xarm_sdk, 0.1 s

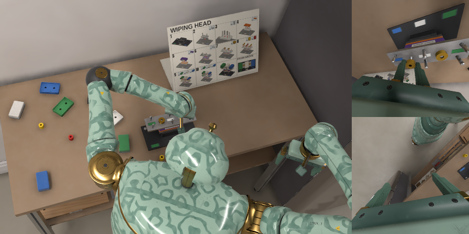R 300 -323 307, 0 0 -100, 0 100 0, 110. L 466 110 123, 37 4 -93, -12 99 0, 24. Base. Camera -357 3 1506, 50 7 -86, 30 -95 9
right.set_servo_cartesian([299.7, -322.9, 307.4, 180.0, 0.0, -179.9])
right.set_gripper_position(850)
left.set_servo_cartesian([466.0, 109.6, 122.9, -179.8, 22.0, -173.2])
left.set_gripper_position(188)
base.move(0.0, 0.0, 0.0)

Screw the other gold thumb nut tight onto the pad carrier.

right.set_servo_cartesian([299.8, -323.2, 307.3, 180.0, 0.0, -179.9])
left.set_servo_cartesian([466.6, 108.9, 120.4, -179.8, 22.0, -165.7])
left.set_gripper_position(112)
base.move(0.1, -0.1, 0.0)
